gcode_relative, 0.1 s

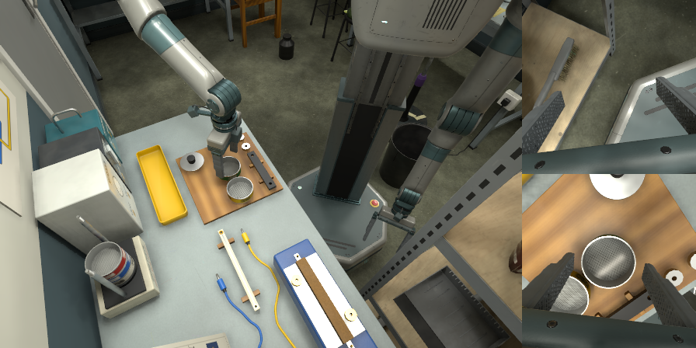R 303 -420 921, 0 -7 -100, -100 9 0, 95. L 239 188 460, 46 -12 -88, -22 -97 1, 128. Base. Camera 827 -157 1667, -55 -16 -82, -26 97 -2

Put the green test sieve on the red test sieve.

T1 G91 G1 X-0.9 Y0.5 Z-5.4
